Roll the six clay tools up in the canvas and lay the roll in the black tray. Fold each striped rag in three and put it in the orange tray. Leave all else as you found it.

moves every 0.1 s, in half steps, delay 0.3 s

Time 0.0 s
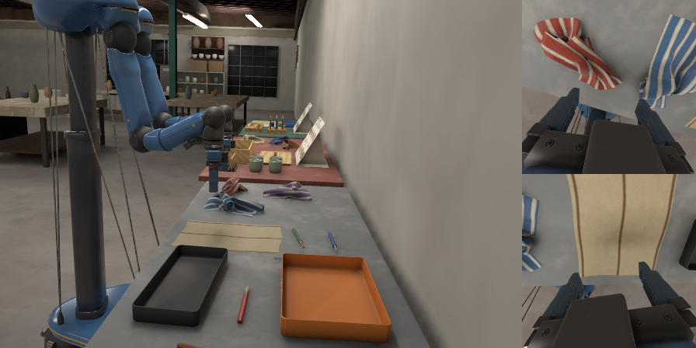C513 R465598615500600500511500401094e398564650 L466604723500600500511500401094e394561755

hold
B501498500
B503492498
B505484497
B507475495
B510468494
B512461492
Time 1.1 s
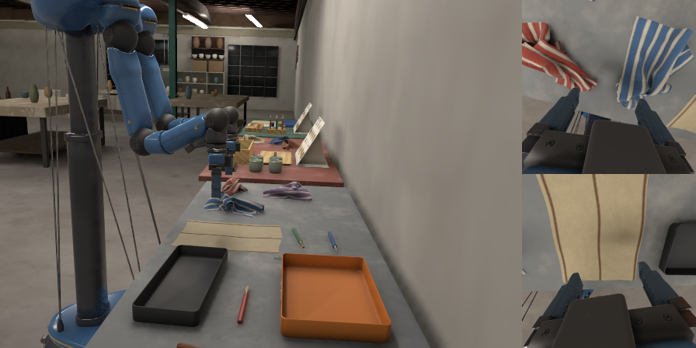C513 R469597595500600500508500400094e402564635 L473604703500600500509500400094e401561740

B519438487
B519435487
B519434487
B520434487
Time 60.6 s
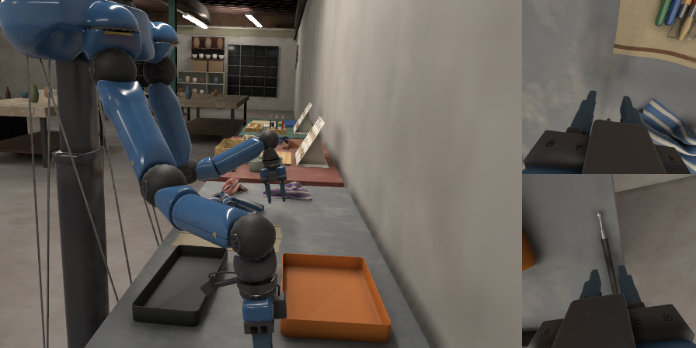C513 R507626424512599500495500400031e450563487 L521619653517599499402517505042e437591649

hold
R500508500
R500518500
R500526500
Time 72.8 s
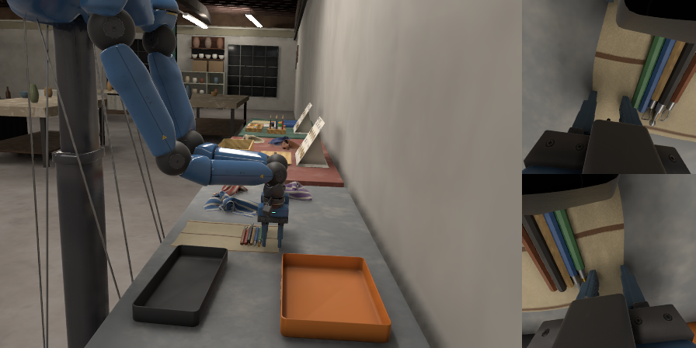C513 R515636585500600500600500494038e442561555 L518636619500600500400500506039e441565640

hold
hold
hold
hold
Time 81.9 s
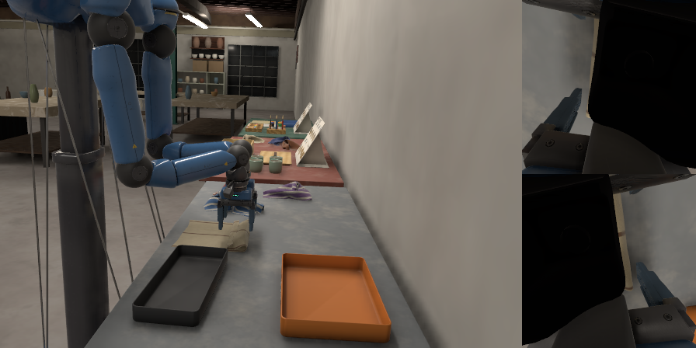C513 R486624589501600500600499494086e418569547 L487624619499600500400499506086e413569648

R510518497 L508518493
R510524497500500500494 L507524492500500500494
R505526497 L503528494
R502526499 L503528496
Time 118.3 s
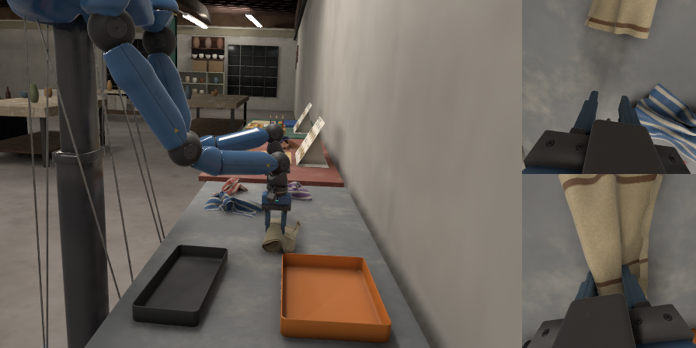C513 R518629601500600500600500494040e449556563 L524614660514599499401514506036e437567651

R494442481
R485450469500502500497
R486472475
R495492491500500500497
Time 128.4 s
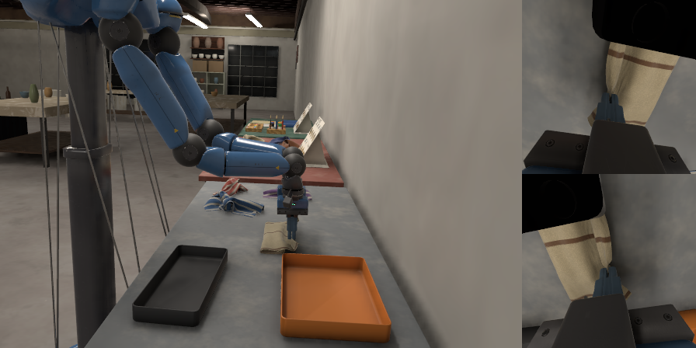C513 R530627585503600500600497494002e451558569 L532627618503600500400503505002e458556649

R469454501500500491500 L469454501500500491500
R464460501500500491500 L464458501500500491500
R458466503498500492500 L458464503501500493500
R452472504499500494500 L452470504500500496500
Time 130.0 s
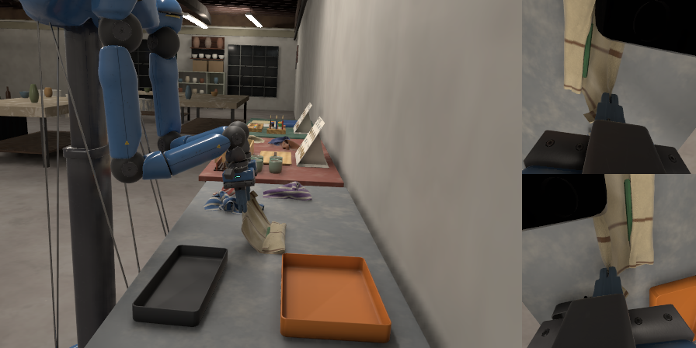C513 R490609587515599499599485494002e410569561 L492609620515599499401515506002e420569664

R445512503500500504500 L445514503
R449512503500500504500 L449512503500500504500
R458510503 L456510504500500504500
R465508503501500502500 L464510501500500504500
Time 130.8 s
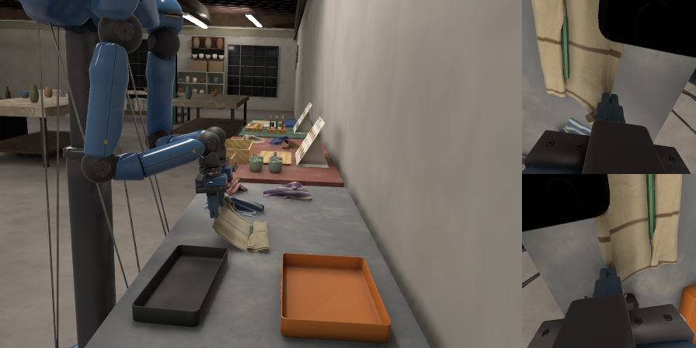C513 R468614589510600500599490494002e392568553 L470615621509600500401509506002e406569675

hold
hold
hold
hold
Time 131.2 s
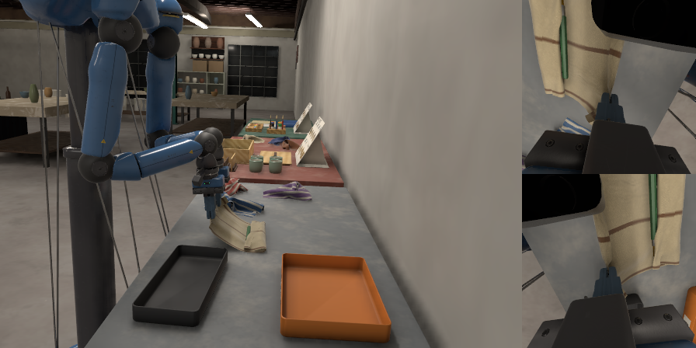C513 R466615589509600500599491494002e391568552 L468615622509600500401509506002e405569676

R498500501
hold
hold
hold
R496506500499500503500 L496506500501500502500
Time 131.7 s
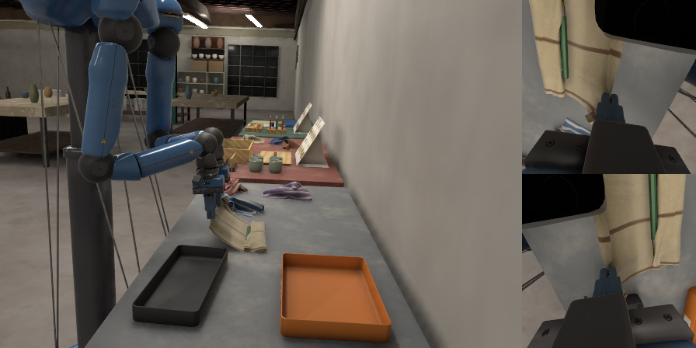C513 R466615589509600500599491494002e391568552 L468615622509600500401509506002e405569676

R489516501 L489516501500500504500
R483526502500500504500 L482526501499500507500
R479532503500500509500 L478532501499498507500
R478536501500500509500 L479538503502500508500
R478540501500500509500 L479540503500500509500
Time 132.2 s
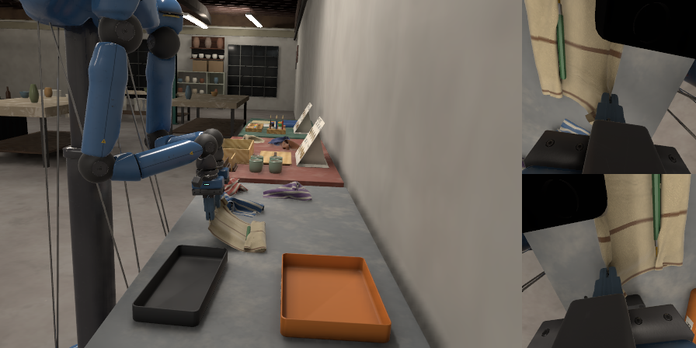C513 R465617589508600500600492494002e391567551 L467617622507600500400507506002e405569676

R482540501500500509500 L482540501500500509500
R487538501500500509500 L485538502500500509500
R491534500502500508500 L489534501500500509500
R494528501501500506500 L494528501499500507500
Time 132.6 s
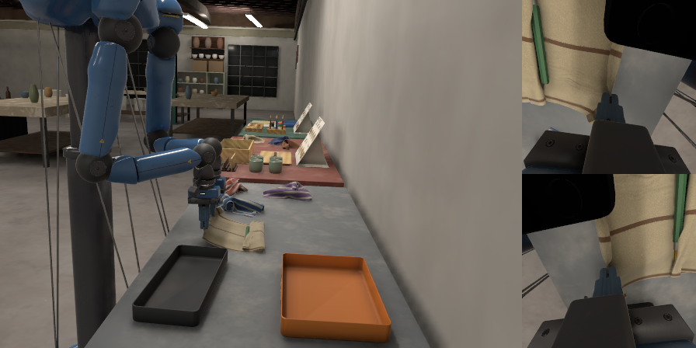C513 R460625589501600500600499494002e390567551 L462625622501600500400501506002e404568677

R496520500500500504500 L497520499500500504500
R496514500500500504517 L497514499500500504517
L496506500
R496500500 L496498500
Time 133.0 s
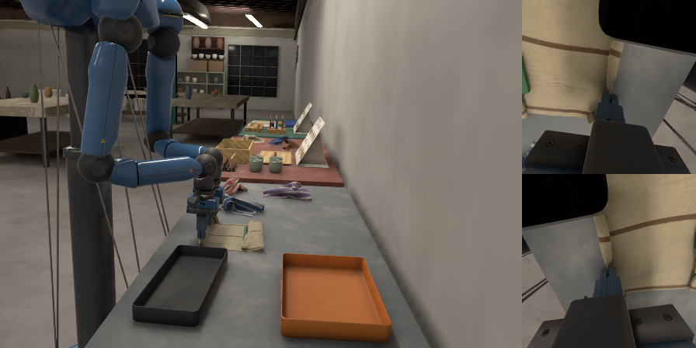C513 R458633589495600501600505494002e391567552 L460633622495600500400495506002e405569677

R494496501 L494494501
R494490501500500500517 L494492501
R497480499 L496482500
R502470499500500500509 L502470499500500500510
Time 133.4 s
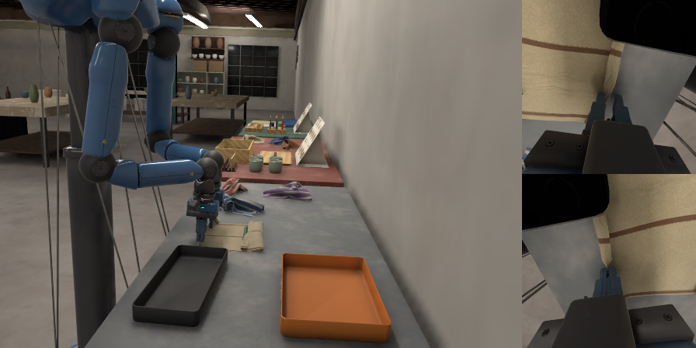C513 R457635589493600501600507494003e391568552 L459635622493600500400493506019e405569676

R513460499 L515458498
R530456500499500498513 L530456497501500497512
R552470499 L551472493
R570490498501500497512 L568490490501500497513
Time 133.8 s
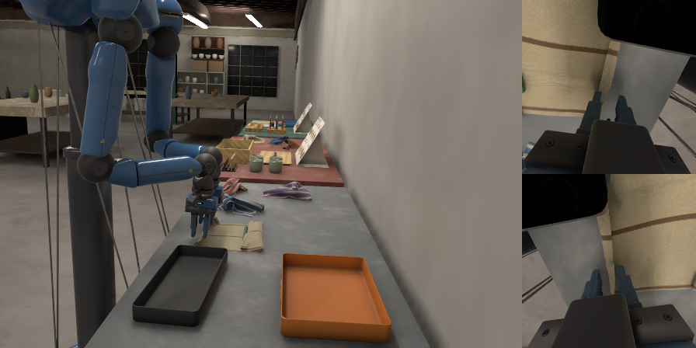C513 R457630589493600501600507494029e390567551 L458630622493600500400493506029e404569677

R576500497501500497500 L577498490501500497500
R576502497498500496513 L577500490500500496513
R576500497498500496500 L576502488
R574500498500500496512 L574502489500500496512
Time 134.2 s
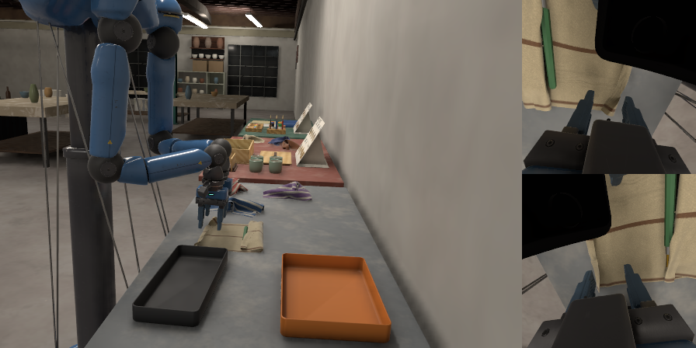C513 R467624589495600501600505494054e397569556 L469624621495600501400495506054e410569671

R572502499500500496500 L570502491
R568502499500500496508 L566500491500500496507
R558500498 L558500493
R547500499501500497503 L547500494501500497504
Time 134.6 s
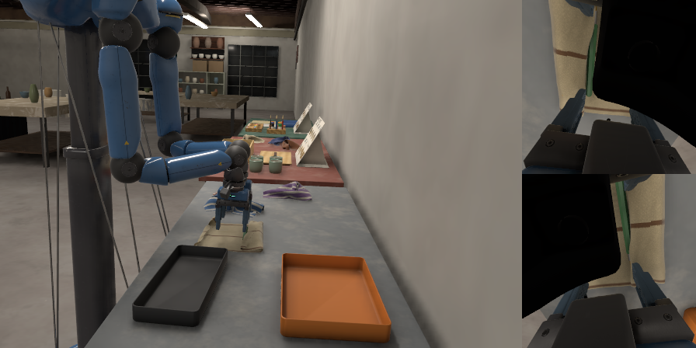C513 R484625589497600500600503494079e411569562 L486625618497600500400497506079e421569663

R534500499 L534500495
R522498499499500498500 L523500496499500498500
R511498499 L512500498
hold
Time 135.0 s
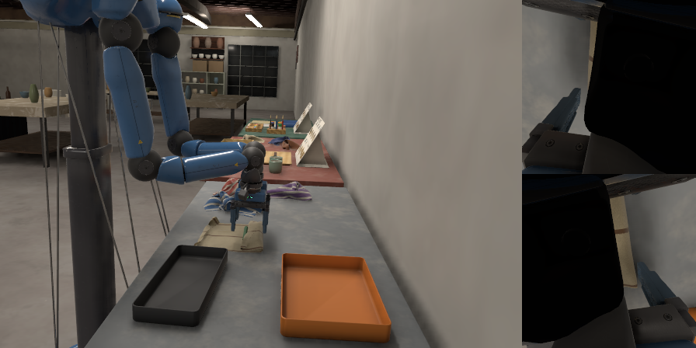C513 R497625588499600501600501494090e421568565 L499625617499600501400499506090e431567658

R500500500
hold
hold
hold
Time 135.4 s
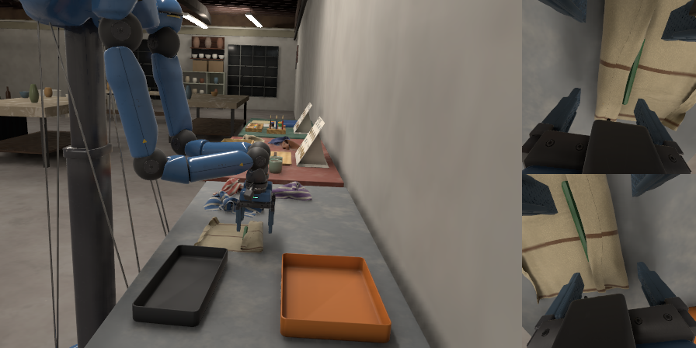C513 R501625588500600500600500494090e424568565 L502625616500600500400500506090e433567657

R489502501500500500497 L489500501500500500497
R476502502501500502492 L480502502501500502492
R463504502500500504500 L469504501500500504500
R454506503500500504486 L461506503500500504486
R449510503500500504500 L458512503500500504500
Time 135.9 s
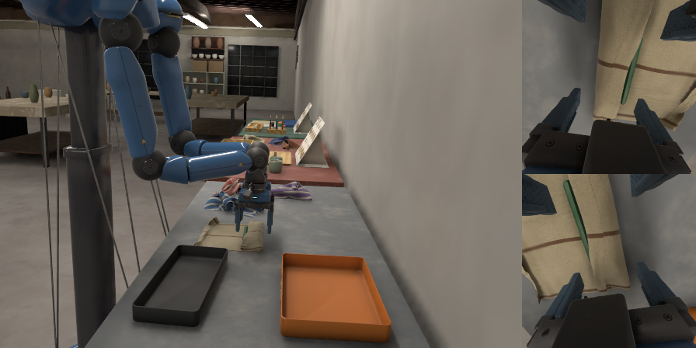C513 R499625588499600500600501494090e423568565 L501625616499600500400499506090e433567657

R452514504500500504500 L460514502500500504500
R470522503 L474520503500500504500
R488524500 L491524500
R497518499 L500520500
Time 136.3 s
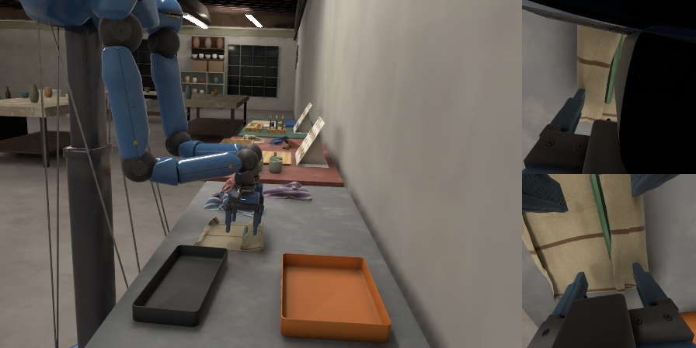C513 R490627589496600501600504494076e416569563 L494627617497600501400497506076e428568659

R500512500 L500512500
L498504501
R496500500 L494500501
R491500500 L487500501
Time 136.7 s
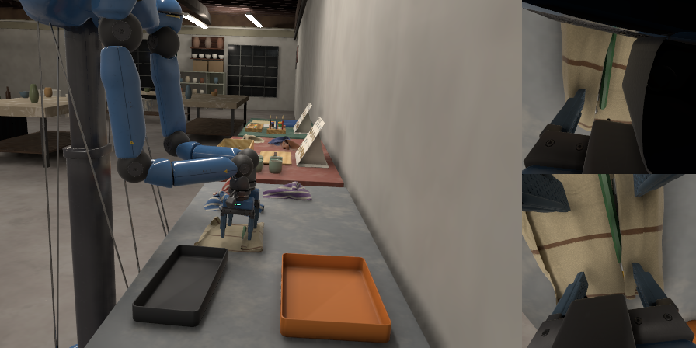C513 R486632589495600501600505494076e413569563 L490632617495600501400495506076e426568660

R489500501 L484500500
R489500501 L482500501
R488500500 L483500502
R487500501 L483502502
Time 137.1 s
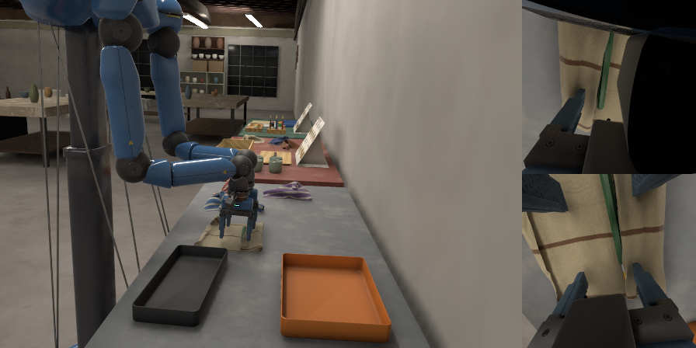C513 R485632589495600501600505494076e413569562 L488632617495600501400495506076e425568661

R487500501 L482502501
R485500502 L480500502
R485502502 L480502502
R485502502 L482502501
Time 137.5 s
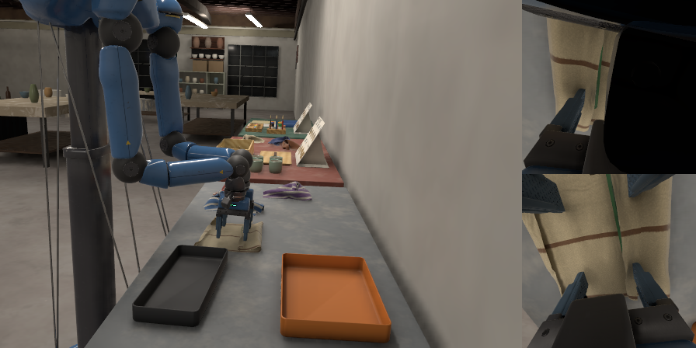C513 R482632589495600501600505494076e410569562 L485632617495600501400495506076e422569662

R484502500 L485502502
R485502502 L487502501
R488500502 L489502501
R491500500 L492502502
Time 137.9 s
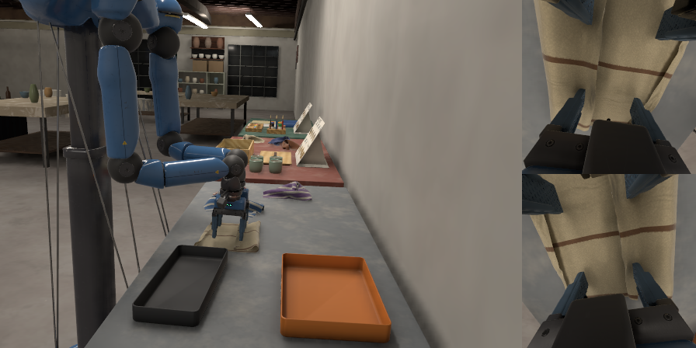C513 R479632589495600501600505494076e408569561 L481632618495600501400495506076e419569664

R493502499 L494502501
hold
hold
hold
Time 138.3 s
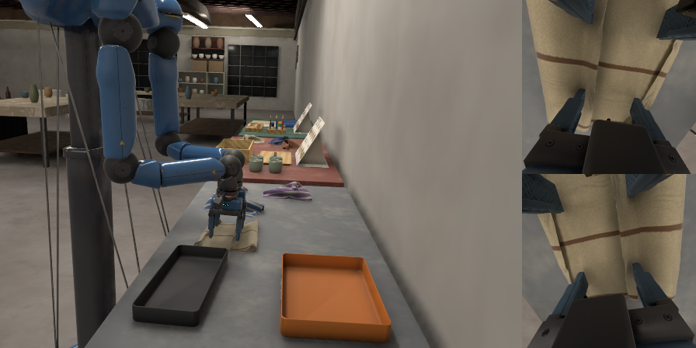C513 R477632590496600501600505494076e405569560 L479632618495600501400495506076e418569665

hold
R500498500499500503496 L500498500500500500496
R502490499 L502488499
R506480499500500500483 L506478499500500500483
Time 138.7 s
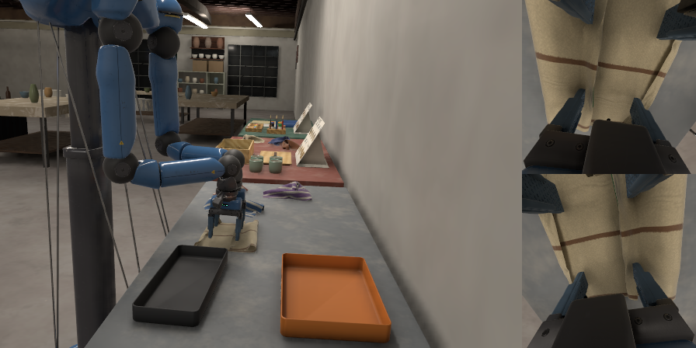C513 R476632590496600501600504494076e405569559 L478632618495600501400495506076e417569665

R522472499500500496500 L522472499500500496500
R538472499500500491476 L537474498500500491469
R551480497499500489500 L548482496499500489500
R554490495499500489491 L553488496500500488487
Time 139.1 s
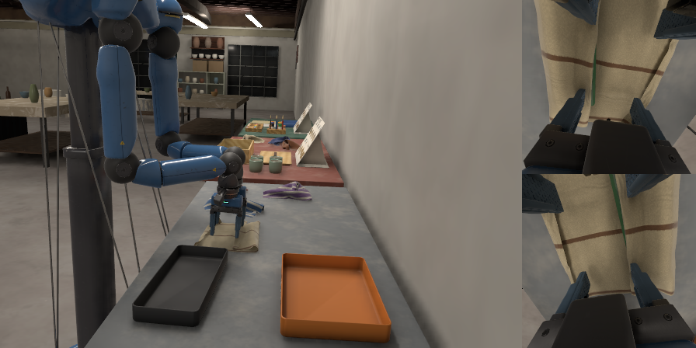C513 R477629589495600500600505494061e405569560 L480629618495600500400495506070e418569665

R548494496500500488500 L548492496500500488500
R540494498499500489495 L540494498500500491495
R529494498499500494500 L527496499499500494500
R521496500500500496500 L518496499499500494500
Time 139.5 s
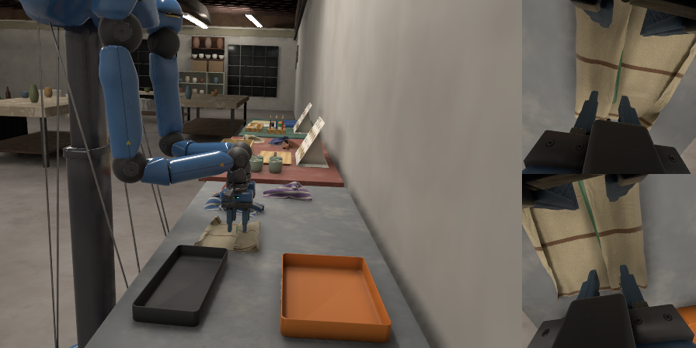C513 R488626589503600500600497494036e411569562 L490625617504600500400504506036e422569663

R509498500 L509498500
hold
R500500500 L500500500
hold
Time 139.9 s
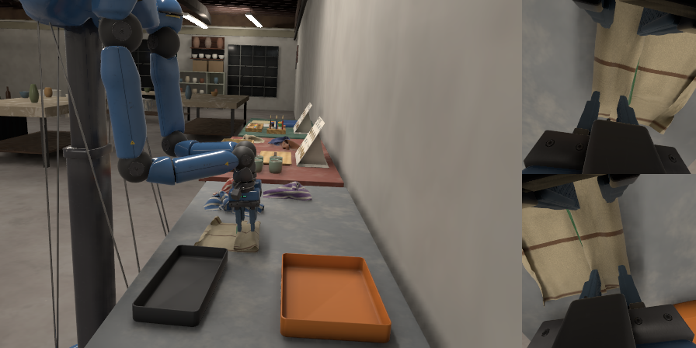C513 R494625589508600500599492494031e414569563 L496625617508600500401508506031e424569661

hold
hold
hold
L498500501
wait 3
R506502499501500502503 L505502502501500502503
R511506499501500506508 L512506500501500506508
R518512499500500509500 L518512499501500511500
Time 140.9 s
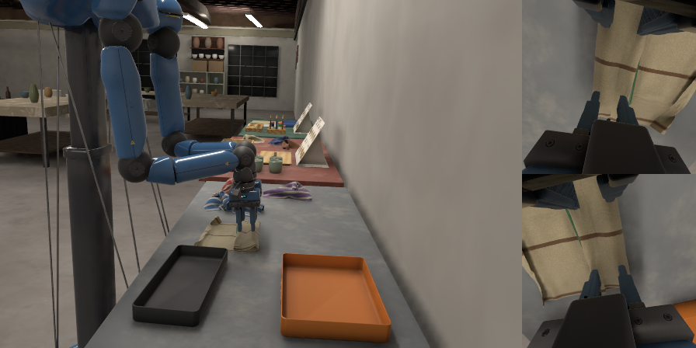C513 R494625589508600500599492494031e414569563 L496625617509600500401509506031e424569661

R522518499500500512509 L521518497500500512509
R518524499500500509500 L517524498500500509500
R507526501 L509526500
R500520500 L501520502
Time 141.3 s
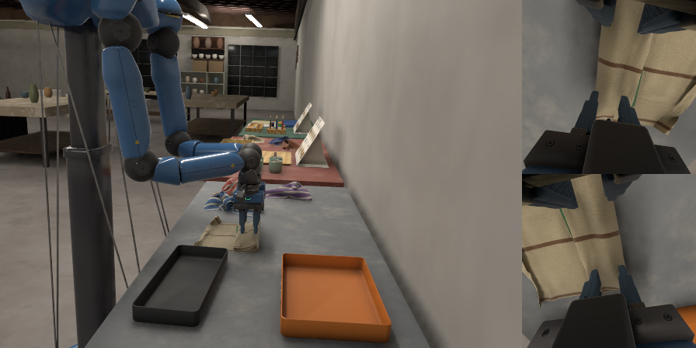C513 R497627588503600500600497494038e418569564 L499627617503600500400503506040e428568659

R498512501500500500494 L498514501500500500494
R497508499 L496508500
R497504499500500500493 L497502499500500500493
R496500500 L497500499500500500494
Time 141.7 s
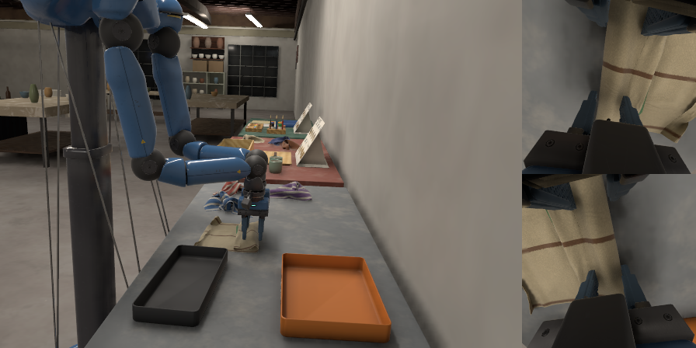C513 R499632588500600500600500494040e423568565 L501632617500600501400500506040e432567657

R496498502500500500493 L496500500
R496500500 L494500501500500500493
R493500499500500500493 L494500501
L494500501500500500493
